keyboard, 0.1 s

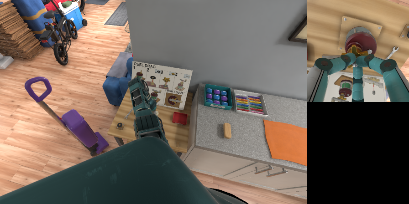R -36 739 450, -6 100 7, -87 -9 49, 7, tips 0 -14 154, 5 3 149, -15 9 154. Base. Head 66 54. Camera 898, 0 81 59, 100 0 0

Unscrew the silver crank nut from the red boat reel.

> d1 w1 k1 q6 l1 x7
